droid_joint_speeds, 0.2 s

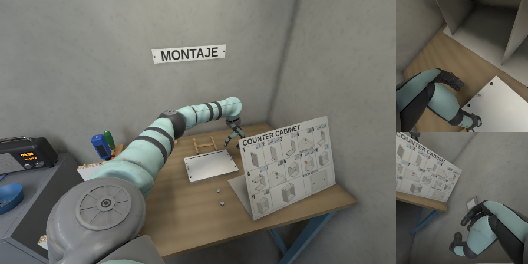R joints 139 87 -116 116 125 -63 44, 441 -224 382, 0 0 -100, 91 42 0, 9, tips 14 24 90, 15 55 91, 5 37 62. L joints 71 57 -68 51 118 -84 4, 581 383 110, -36 18 -92, -81 43 40, 62, tips 13 -2 104, 17 -77 105, 3 -77 105. Torso joints 322. Base. Head 47 32. Camera 81 62 590, 55 62 -57, 73 -68 -4

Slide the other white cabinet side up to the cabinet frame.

[-0.01, 0.00, 0.00, -0.01, 0.00, 0.00, -0.01, 0.89, 0.000, 0.000, 0.000, 0.000, 0.000, 0.000, 0.000, 0.000, 0.000, 0.00, -0.01, 0.00, -0.01, 0.00, 0.00, 0.00, 0.23, 0.000, 0.000, 0.000, 0.000, 0.000, 0.000, 0.000, 0.000, 0.000, 0.000, -0.010, -0.007, -0.08, 0.00, 0.00]
